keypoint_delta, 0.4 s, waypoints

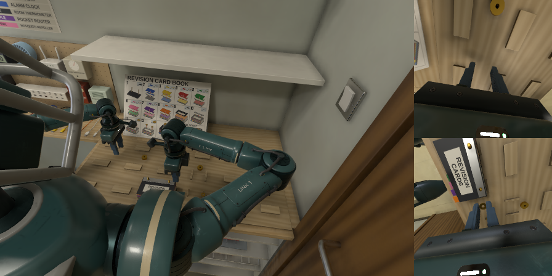R -75 595 470, 0 100 0, 12 0 99, 15. L -352 645 650, 0 100 0, -11 0 -99, 36. Base. Camera 700, 4 65 76, 100 -6 0

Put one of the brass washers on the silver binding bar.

R413501510499499505498499496 L500500500 B500500500
